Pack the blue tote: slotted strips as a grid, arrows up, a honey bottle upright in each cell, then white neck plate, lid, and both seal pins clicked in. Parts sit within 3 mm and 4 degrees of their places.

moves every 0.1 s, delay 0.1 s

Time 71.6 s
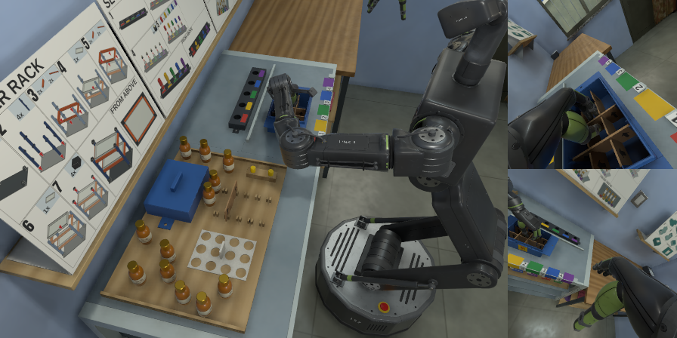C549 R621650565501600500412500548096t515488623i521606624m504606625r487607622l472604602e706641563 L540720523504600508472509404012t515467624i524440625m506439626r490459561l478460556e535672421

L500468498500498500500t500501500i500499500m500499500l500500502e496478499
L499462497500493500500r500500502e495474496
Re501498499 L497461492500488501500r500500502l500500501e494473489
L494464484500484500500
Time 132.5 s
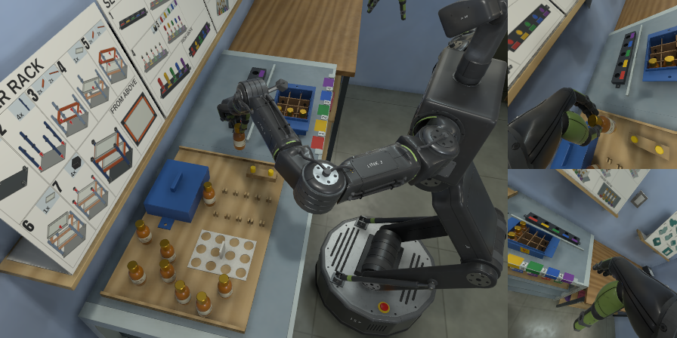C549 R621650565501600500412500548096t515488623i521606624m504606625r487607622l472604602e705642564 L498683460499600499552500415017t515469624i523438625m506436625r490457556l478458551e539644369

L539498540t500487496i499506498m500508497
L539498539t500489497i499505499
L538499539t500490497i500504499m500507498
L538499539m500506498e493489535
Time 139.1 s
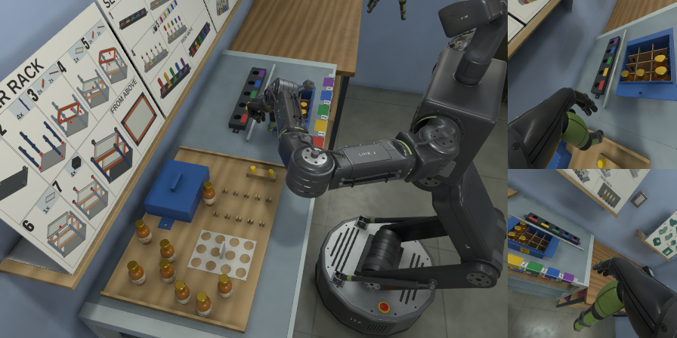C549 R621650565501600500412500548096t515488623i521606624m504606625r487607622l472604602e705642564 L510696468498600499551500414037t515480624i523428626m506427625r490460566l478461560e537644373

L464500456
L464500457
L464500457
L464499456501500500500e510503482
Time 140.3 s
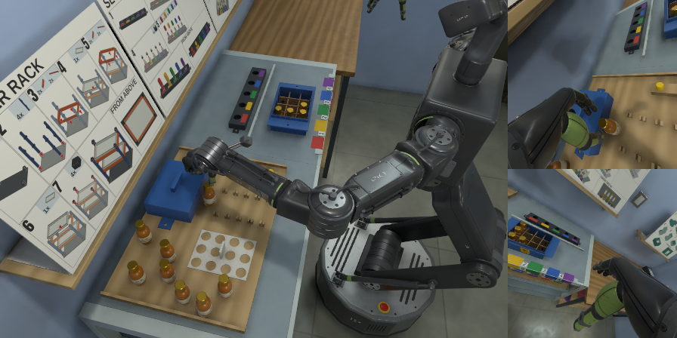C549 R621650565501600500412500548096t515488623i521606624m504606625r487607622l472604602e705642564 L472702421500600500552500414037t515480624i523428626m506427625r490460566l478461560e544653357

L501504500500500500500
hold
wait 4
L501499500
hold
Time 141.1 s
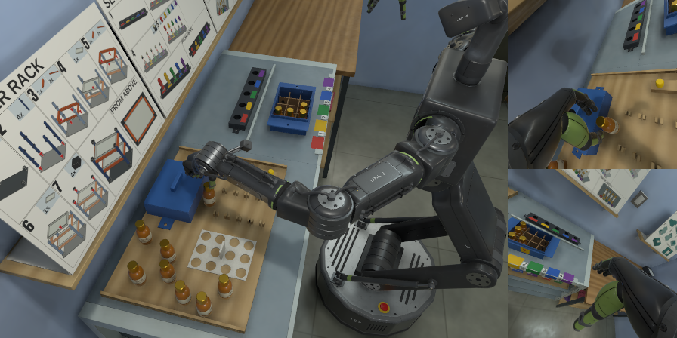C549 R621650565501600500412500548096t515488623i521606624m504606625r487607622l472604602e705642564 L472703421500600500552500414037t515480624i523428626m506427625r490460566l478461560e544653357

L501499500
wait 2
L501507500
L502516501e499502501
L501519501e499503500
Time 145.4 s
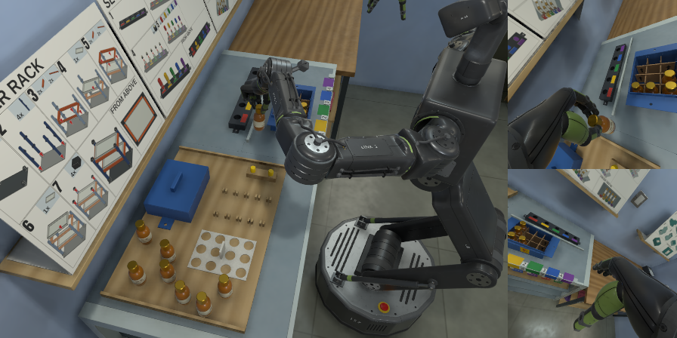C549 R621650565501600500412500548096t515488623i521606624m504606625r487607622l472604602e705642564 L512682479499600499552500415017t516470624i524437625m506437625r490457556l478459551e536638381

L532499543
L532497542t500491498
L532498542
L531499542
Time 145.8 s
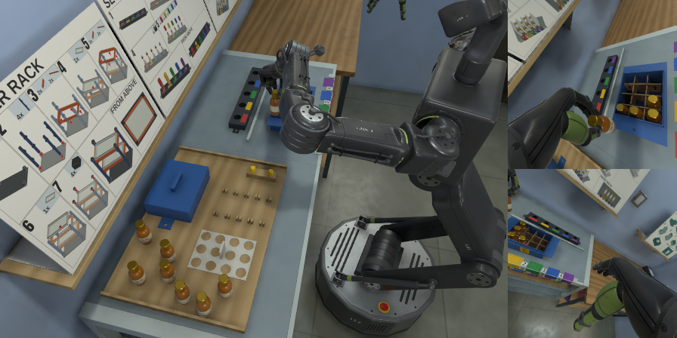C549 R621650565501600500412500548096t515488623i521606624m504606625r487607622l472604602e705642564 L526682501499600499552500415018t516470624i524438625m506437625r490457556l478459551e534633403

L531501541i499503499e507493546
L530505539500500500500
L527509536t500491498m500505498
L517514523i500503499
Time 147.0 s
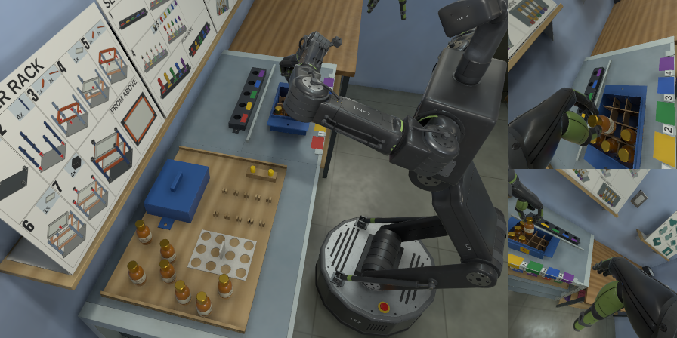C549 R621650565501600500412500548096t515488623i521606624m504606625r487607622l472604602e705642564 L541690521499600499552500415018t516470624i524437625m506437625r490457556l478458551e537635425

hold
Ll500500501
Lm500504498r500500501
L500502497
L500507496499500499500
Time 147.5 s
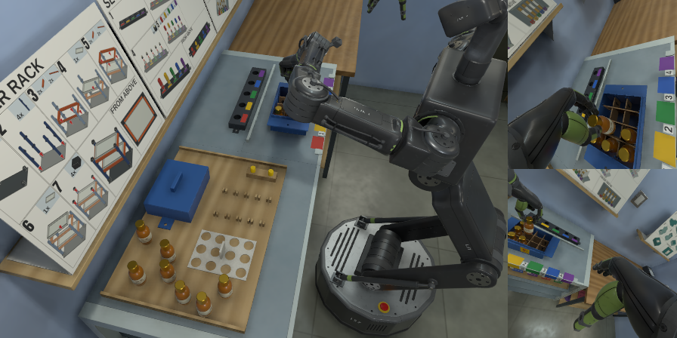C549 R621650565501600500412500548096t515488623i521606624m504606625r487607622l472604602e705642564 L540690521499600499552500415018t516470624i523437626m506436625r490457556l478458552e537635425

L500511496
L500512498t500492498i500503499m500506498
L500513498r500500499l501500499e500504503
L501515499
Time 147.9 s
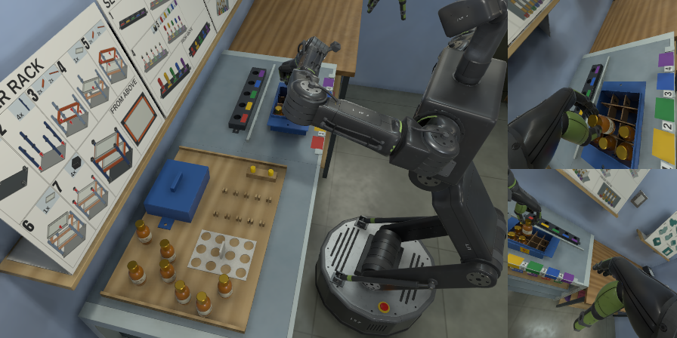C549 R621650565501600500412500548096t515488623i521606624m504606625r487607622l472604602e705642564 L540696520500600498552498415018t516470624i524437626m506436625r490457557l478458552e536638425

L501517499r500499499
L501520498
L500523498
L500525498
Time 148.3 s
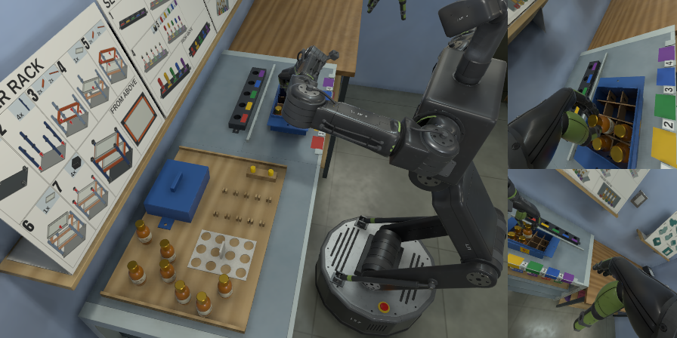C549 R621650565501600500412500548096t515488623i521606624m504606625r487607622l472604602e705642564 L540704520500600498552498415018t516470624i524437625m506436625r490457556l478458551e536642426

L501521499
L501513499
L500506499
hold
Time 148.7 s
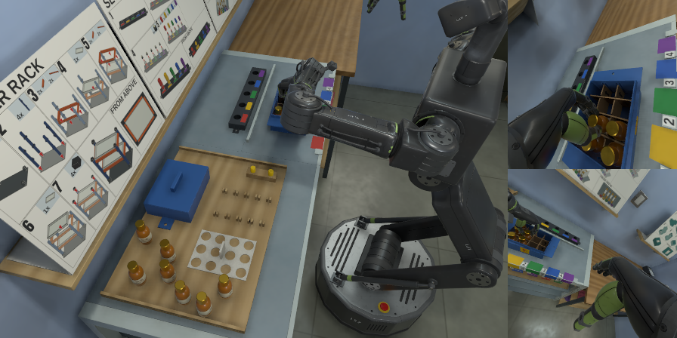C549 R621650565501600500412500548096t515488623i521606624m504606625r487607622l472604602e705642564 L540712520500600498552498415018t516470624i524437625m506436625r490457556l478458551e535646427

hold
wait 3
L500499498
hold
hold
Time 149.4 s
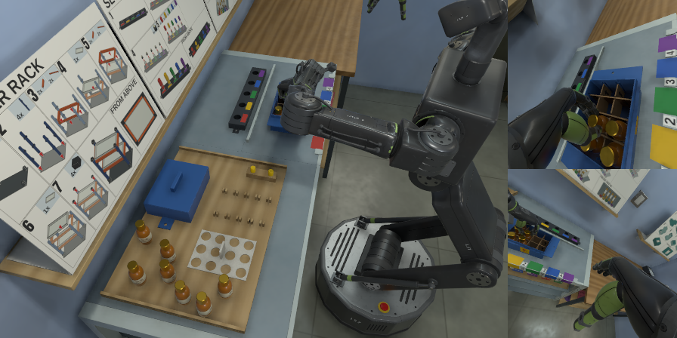C549 R621650565501600500412500548096t515488623i521606624m504606625r487607622l472604602e705642564 L540713520500600498552498415018t516470624i524437625m506436625r490457556l478458551e535647427

L500499498t500493498i500502499m500504498
Lt500498500i500501500m500502500
Lt500501500i500499500m500499500
Lt500503500i500497500m500497500
Lt500505500i500495500m500495500
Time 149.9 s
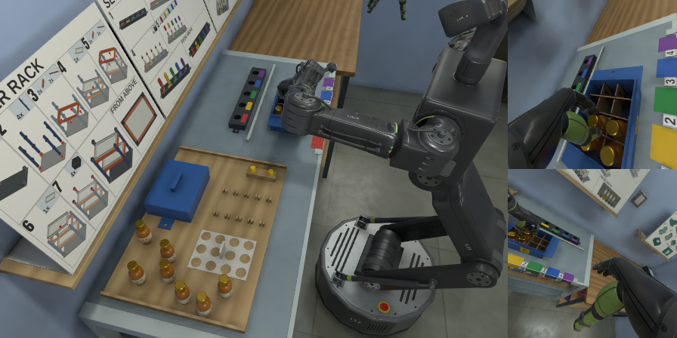C549 R621650565501600500412500548096t515488623i521606624m504606625r487607622l472604602e705642564 L540713520500600498552498415021t516472624i524436625m506435626r490457556l478458551e535647426

Lt500505500i500494500m500494500r500500503l500502502
Lm500496500r500502506l500502505
Lt499501500m500499500r500501503l500501504
L500497499t499503500i500497500m500497500r500502505l500500503
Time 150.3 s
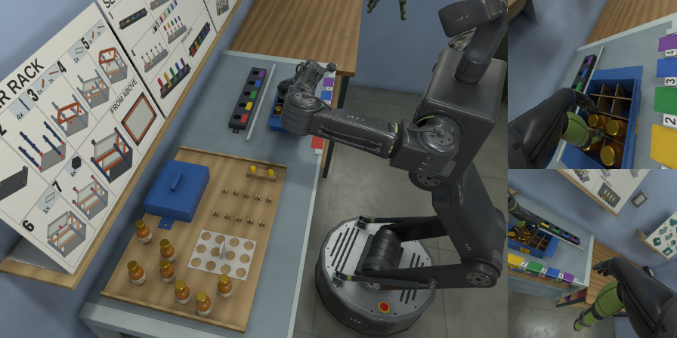C549 R621650565501600500412500548096t515488623i521606624m504606625r487607622l472604602e705642564 L540713520500600498552498415031t516476624i524430625m506430626r490458560l478460554e535647426

L500487499r500502504e501491500
L500475497l500500502e501484497
L497466488r500500502e499479487
L494463477r500500502e497478476
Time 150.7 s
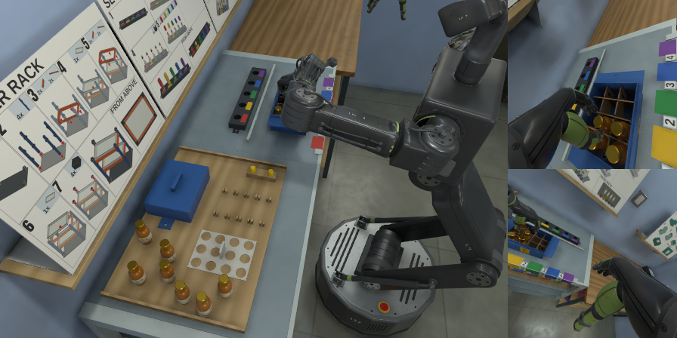C549 R621650565501600500412500548096t515488623i521606624m504606625r487607622l472604602e705642564 L540706519499600498552499415036t515479624i524428625m506427626r490460565l478460557e535643426

L489470464l501500502e494484463
L486482453e493492453
L484493447500500500500e495497448
L484498446e498500446
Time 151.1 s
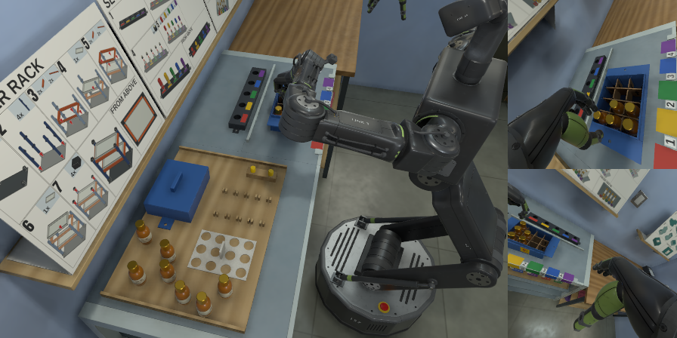C549 R621650565501600500412500548096t515488623i521606624m504606625r487607622l472604602e705642564 L534695500499600499552499415036t515479624i524428625m506427626r490460566l479460559e533636404

Re502498498 L485500447l500501501e501504446
L484499448e505505446
L484499447500500500500e510505446
L484499447e514505446
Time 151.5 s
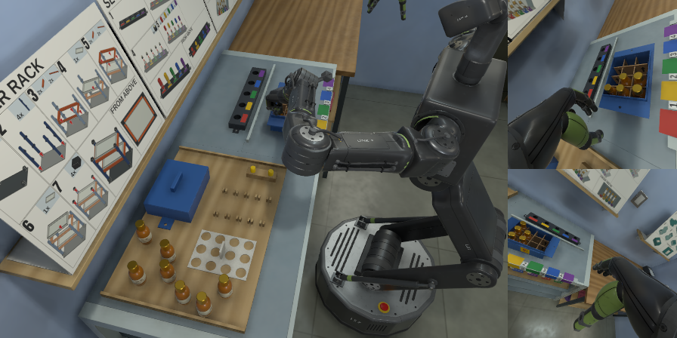C549 R621650565501600500412501548096t515488623i521606624m504606625r487607622l472604602e706641564 L528696480499600499552499415036t515479624i524428625m506427626r490460566l479461560e534638387

L484500447
L484499447
L484500447
L484499447
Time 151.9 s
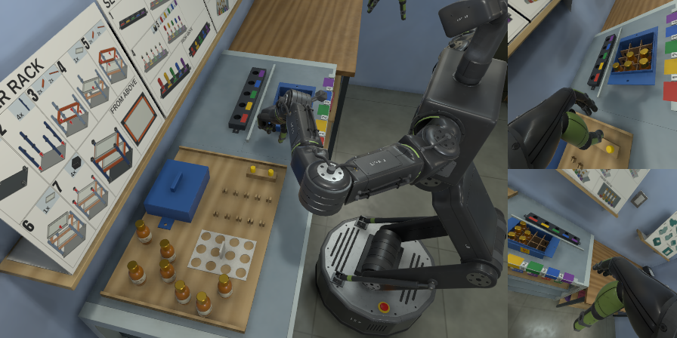C549 R621650565501600500412500548096t515488623i521606624m504606625r487607622l472604602e706642564 L522696458500600499552499415036t515479624i524428625m506427626r490460566l479461560e542642364

L484499447
L484500447
L484500447500500500500
L484500448
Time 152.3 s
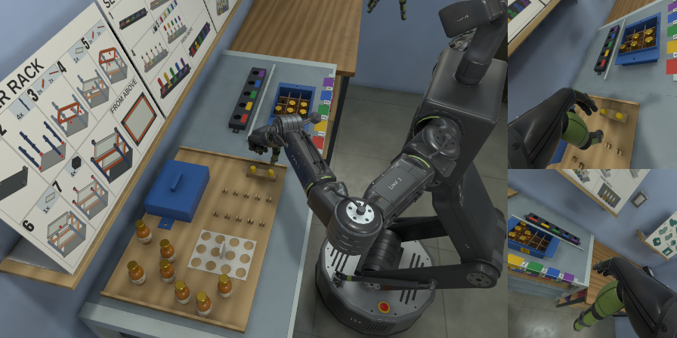C549 R621650565501600500412500548096t515488623i521606624m504606625r487607622l472604602e706642564 L514696432500600499552500415036t515479624i524428625m506427626r490460566l479461560e558649342

L483500448
L483499448
L484499447
L484499447
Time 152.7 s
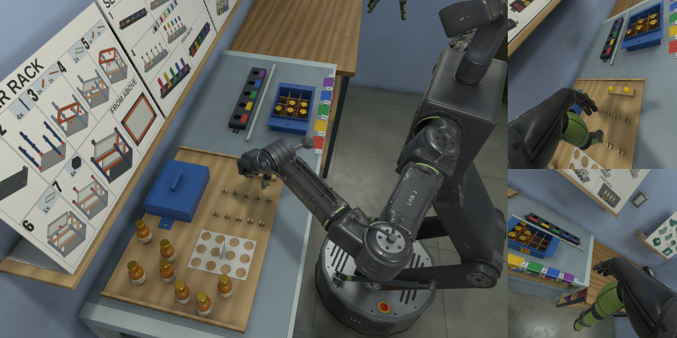C549 R621649565501600500412500548096t515488623i521606624m504606625r487607622l472604602e706642564 L508696412500600500552500415036t515479624i524428625m506427626r490460566l479461560e567653335

L484500448
L483500449e515507493
L483500448500500501500e512508495
L483499448e508506497
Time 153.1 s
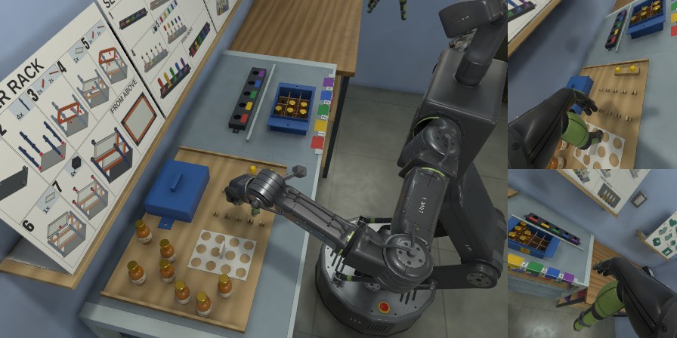C549 R621649564501600500412500548096t515488623i521606624m504606625r487607622l472604602e706642564 L502696390500600500552500415036t515479624i524428625m506427626r490460566l479461560e575656330

L484499448e505503498
L484500449
L484501448
L483501449
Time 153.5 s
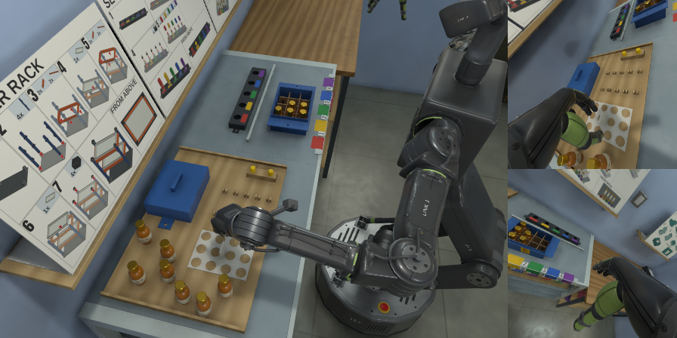C549 R621649564501600500412500548096t515488623i521606624m504606625r487607622l472604602e706642564 L495696367500600500552500415036t515479624i524428625m506427626r490460566l479461560e577658329

L485504454
L487509460
L492513475
L497515491
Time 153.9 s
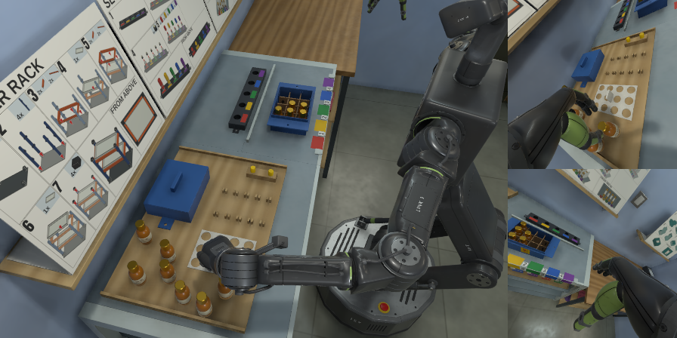C549 R621649564501600500412500548096t515488623i521606624m504606625r487607622l472604602e705642564 L489699348500600500552500415036t515479624i524428625m506427626r490460566l479461560e573656331

L500511499
L500504501
hold
hold
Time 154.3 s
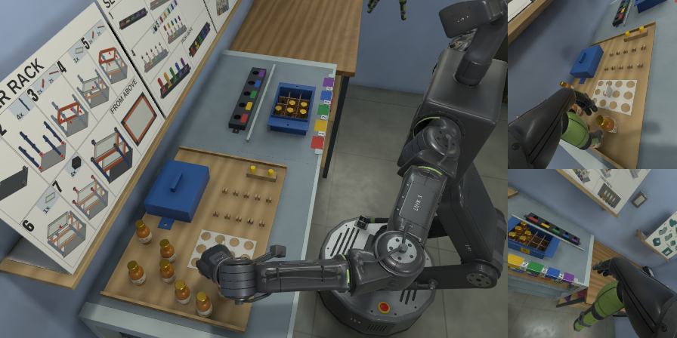C549 R621649564501600500412500548096t515488623i521606624m504606625r487607622l472604602e705642564 L489703347500600500552500415036t515479624i524428625m506427626r490460566l479461560e572656332

hold
hold
L501499502
L501500503
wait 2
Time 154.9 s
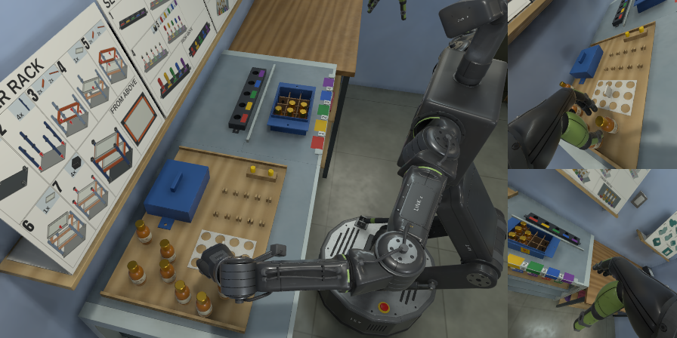C549 R621649564501600500412500548096t515488623i521606624m504606625r487607622l472604602e705642564 L489703347500600500552500415036t515479624i524428625m506427626r490460566l479461560e573656332

hold
L499507502
L499515503
L499518503
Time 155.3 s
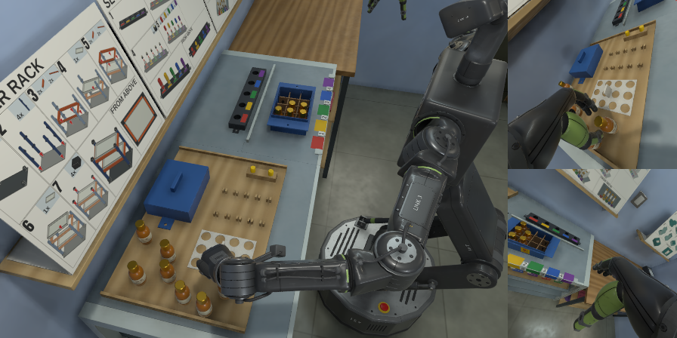C549 R621649564501600500412500548096t515488623i521606624m504606625r487607622l472604602e706642564 L489706348500600500552500415036t515479624i524428625m506427626r490460566l479461560e572656332

L500516502
L500509501
L500503500
hold
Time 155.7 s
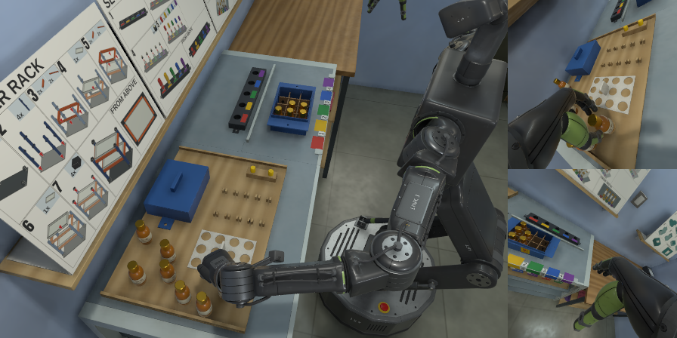C549 R621649564501600500412500548096t515488623i521606624m504606625r487607622l472604602e706642564 L489712348500600500552500415036t515479624i524428625m506427626r490460566l479461560e572656332

Lt500495500i500505500m500506500
hold
Lt500495500i500505500m500506500
Lt500496500i500505500m500506500
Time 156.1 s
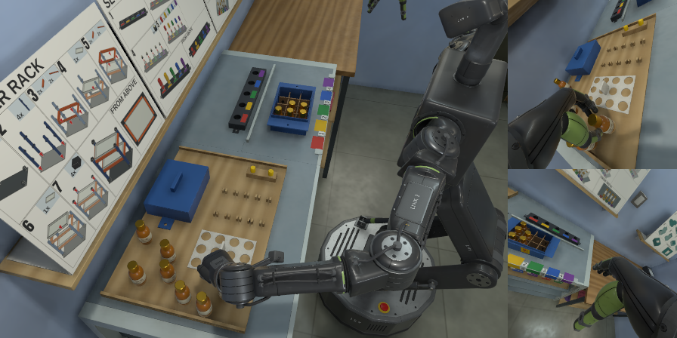C549 R621649564501600500412500548096t515488623i521606624m504606625r487607622l472604602e706642564 L488712348500600500552500415027t515474624i524432625m506432626r490460566l479461560e572656332

Lt500496500i500505500
Lt500496500
Lt501493498i499503499m500504498r500500499l500500499
Lt501487496i499505498m500507497r500500497l501500497
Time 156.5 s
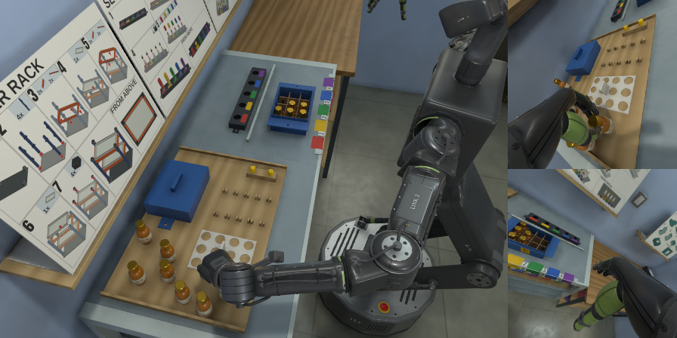C549 R621649564501600500412500548096t515488623i521606624m504606625r487607622l472604602e706642564 L488712348500600500552500415020t515471625i524437625m506436626r490460566l478461560e572656332

Lt501489497m500506497
Lt501488497i499506498m500508497r500500497l501499497
Lt500489497r500500497l501499497
Li499505499r500500497
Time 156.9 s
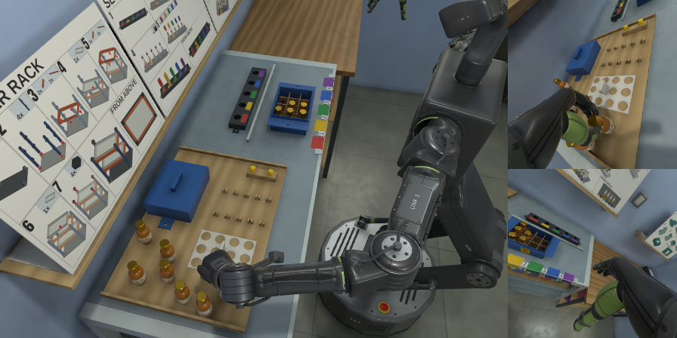C549 R621649564501600500412500548096t515488623i521606624m504606625r487607622l472604602e705642564 L489712348500600500552500415018t515470624i524438625m506436625r490460563l479461556e572656332

Lt500489497m500507498r500500497l500500498
L500496501t500490497i499504499r500500497l500500498
L500485501t500491498m500506498l500500498
L500471501t500492498r500499497l500499498
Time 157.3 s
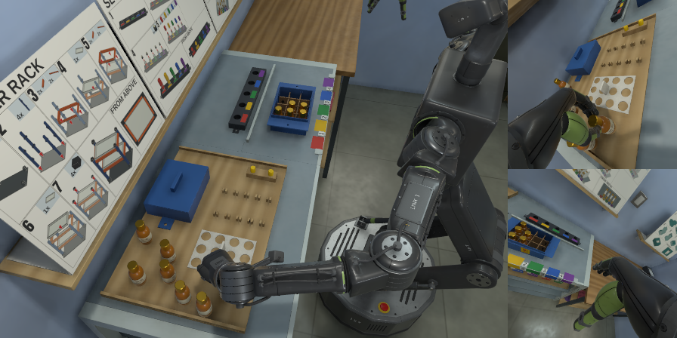C549 R621649564501600500412500548096t515488623i521606624m504606625r487607622l472604602e705642564 L488711348500600500552500415018t515470624i524438625m507436626r490460559l479460553e572656332

L501458501i500503499
L501449503t500492498l500499499
L503449512r500499499l500499499
L506455523t500491497
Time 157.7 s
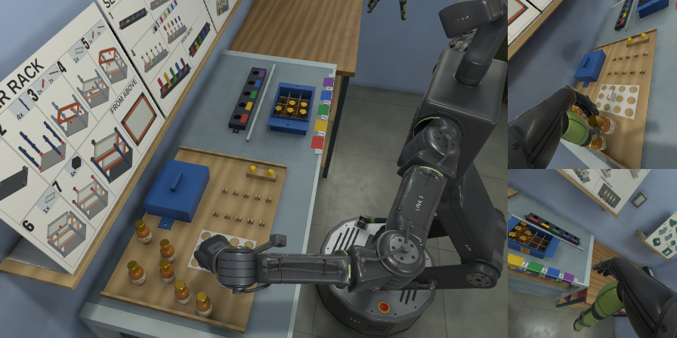C549 R621649564501600500412500548096t515488623i521606624m504606625r487607622l472604602e706642564 L489690350499600500552500415018t515471624i524438625m507436626r490459557l479459551e572654332

L509469537r499498499
L512482548t500491498
L513493552t501489498i499504499m499507497
L513497553t501487497i499505499m499508497
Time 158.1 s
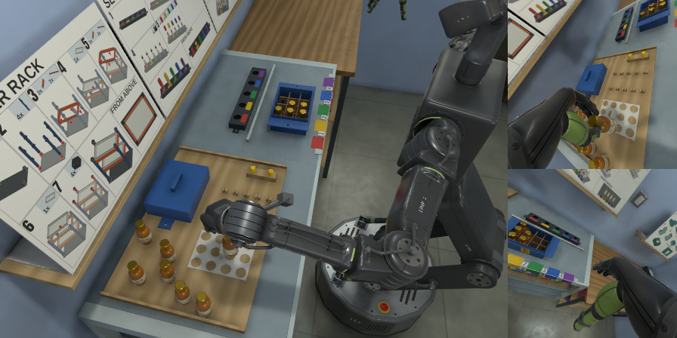C549 R621649564501600500412500548096t515488623i521606624m504606625r487607622l472604602e706642564 L493682368499600499552500415018t515470624i524438625m506436626r490458556l478458551e573654332

L513499553t501488497
L514499553t501489497i499504499m500507497
L514499553t500491498i499503499m500506498
L513498553t500493498i499502499m500505498
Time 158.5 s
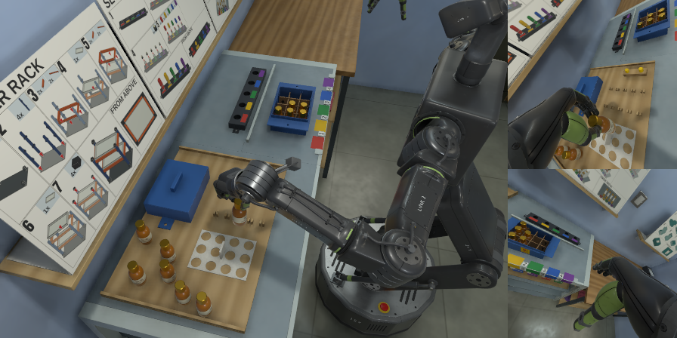C549 R621649564501600500412500548096t515488623i521606624m504606625r487607622l472604602e706642564 L498682388500600499552500415018t515470624i524438625m506436626r490458556l478458551e572654332

L513498553t500494498m500504498
L513499553t500495498l500500501
Re500500499 L514499553t500494498m500505498r500500501e481488514
L514499552t500490497i500504499m500506497
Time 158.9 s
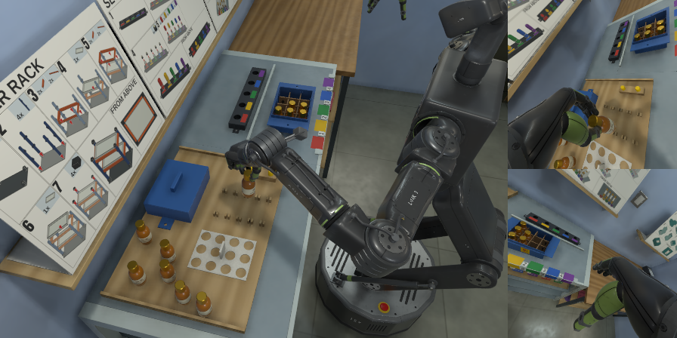C549 R621649565501600500412500548096t515488623i521606624m504606625r487607622l472604602e706642564 L504682414500600499552499415019t515471624i523438625m506436625r490458556l478458551e563650338

L513497552t501485496i499506499m500508497
L514500552t501483495i499507498m500509496r500499499l501500499
L513499553
L513499553t501485496i499506498l500500499e475481532
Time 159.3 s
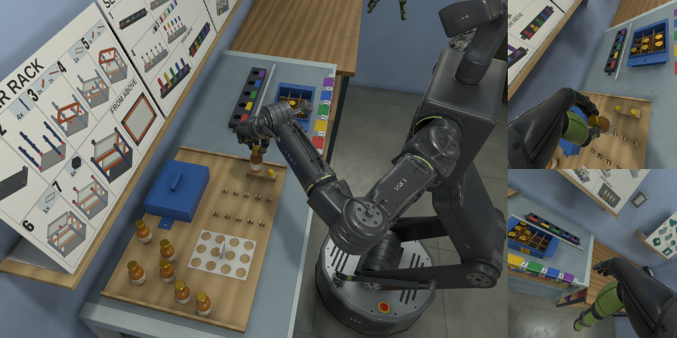C549 R621650565501600500412500548096t515488623i521606624m504606625r487607622l472604602e706641564 L509681436499600499552500415017t515470624i524438625m506437625r490457556l478458551e553644348

L514498552t501486496i499505498m500508497
L514498552t501487497
L514499551t501488497i499504499
L513499551t500489497m499507497
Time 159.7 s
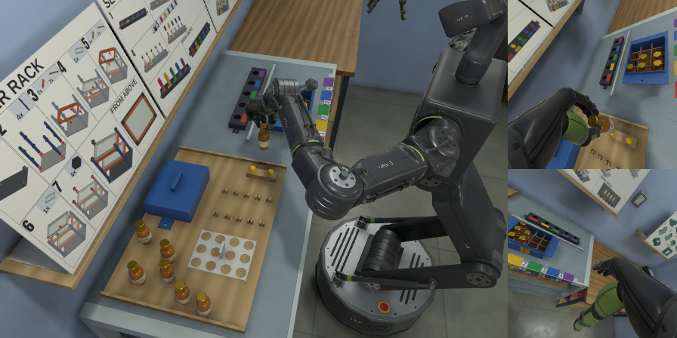C549 R621650565501600500412500548096t515488623i521606624m504606625r487607622l472604602e706642564 L514681456499600499552500415017t515470624i524438625m506437625r490457556l478458551e545638359

L514499552e483486547
L514498552t500490497i500504499e487484549
L514498551i500503499m500506498
L513498550t500491498
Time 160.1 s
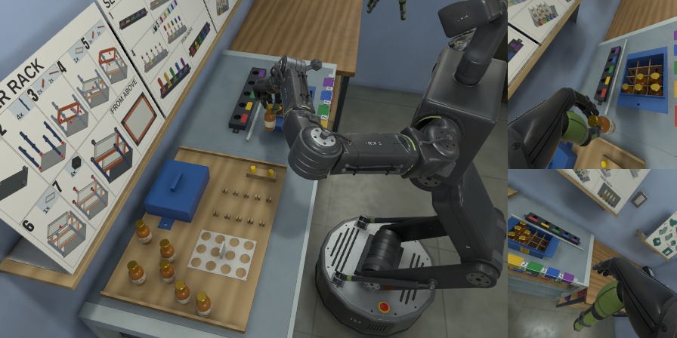C549 R621650565501600500412500548096t515488623i521606624m504606625r487607622l472604602e706642564 L519681479499600499552500415018t515470624i524438625m505437625r490457556l478458551e537632379

L514498551
L514499551t500492498
L514499551e503494553
L513500550500500500500i499502499
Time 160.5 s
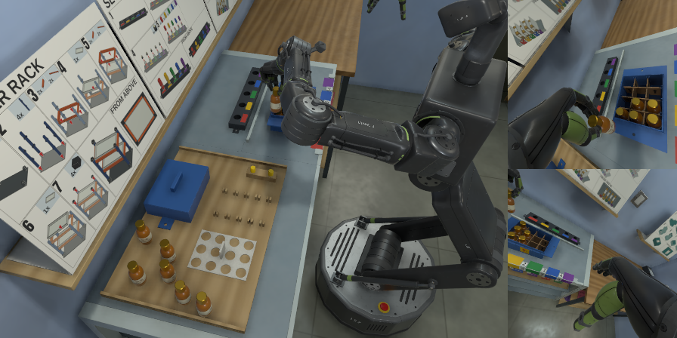C549 R621650565501600500412500548096t515488623i521606624m504606625r487607622l472604602e706642564 L525681502499600499552500415018t515470624i524438625m506436625r490457556l478458551e535630402

L513504547
L512510543m500505498
L508515527m500506498
L503517510t501490497i500504499m500507497
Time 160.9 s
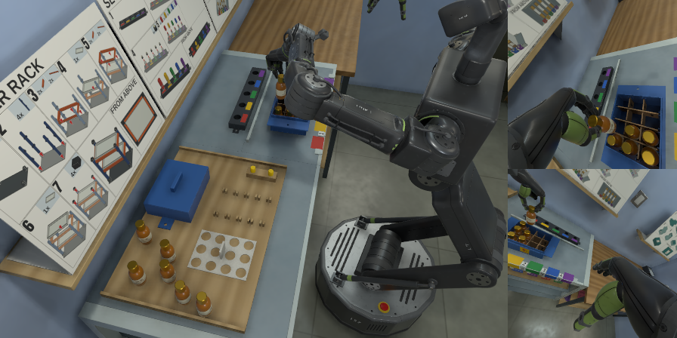C549 R621650565501600500412500548096t515488623i521606624m504606625r487607622l472604602e706641564 L530686523499600498552499415018t515470624i524438625m506436626r490457556l478458551e538632426

L500511500501500501500t501489497
hold
L500499498t500489497i499504499
hold
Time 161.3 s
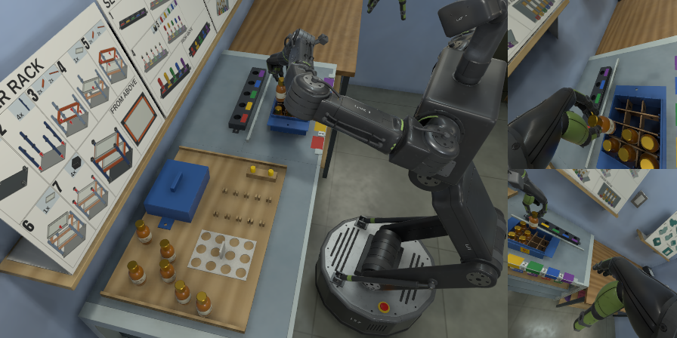C549 R621650565501600500412500548096t515488623i521606624m504606625r487607622l472604602e706641564 L530689523498600499552500415018t515470624i524438625m506436625r490457556l478458551e538634426

hold
hold
hold
hold
L501498497
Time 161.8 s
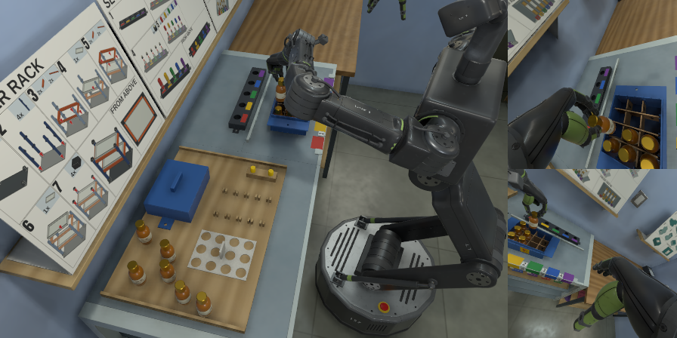C549 R621650565501600500412500548096t515488623i521606624m504606625r487607622l472604602e706641564 L530689524498600499552500415018t515470624i524438625m506436625r490457556l478458551e538634426

L500498496e501496499
hold
L500498498
hold
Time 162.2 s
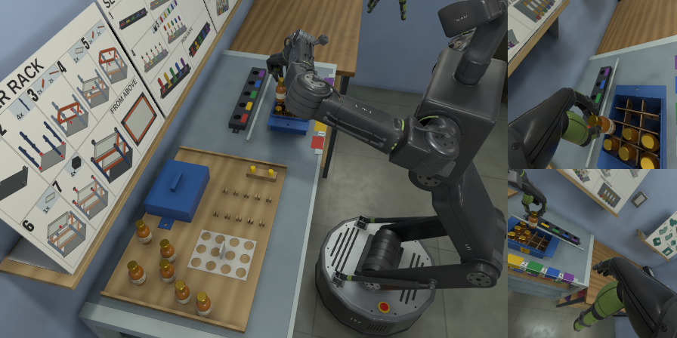C549 R621650565501600500412500548096t515488623i521606624m504606625r487607622l472604602e706641564 L530689523498600499552500415018t515470624i524438625m506436625r490457556l478458551e538633426

hold
hold
hold
hold
hold
